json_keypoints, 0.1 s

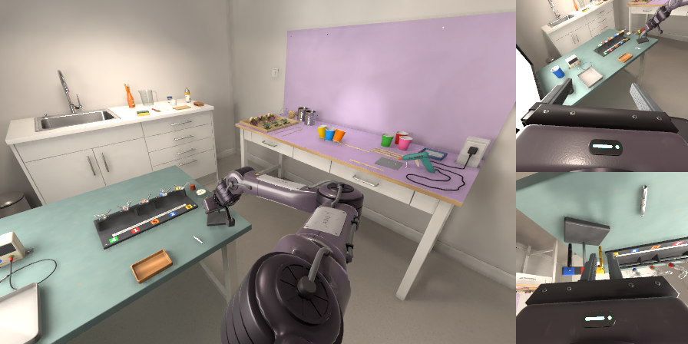R 369 -751 91, 49 -45 -75, 71 70 4, 20. L 470 65 380, 34 -86 -39, -92 -22 -32, 110. Camera 70 -92 632, 16 -87 -47, -98 -18 0
{"right": {"points": [310.6, -696.8, 180.8, 354.9, -764.9, 90.2, 383.3, -736.9, 91.9]}, "left": {"points": [429.7, 167.2, 426.8, 410.2, 50.3, 359.2, 530.2, 78.7, 400.5]}}

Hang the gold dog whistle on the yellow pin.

{"right": {"points": [287.6, -669.5, 207.8, 322.8, -746.6, 116.6, 369.7, -700.4, 119.4]}, "left": {"points": [429.2, 167.7, 426.7, 410.0, 50.7, 359.2, 529.8, 79.2, 400.6]}}
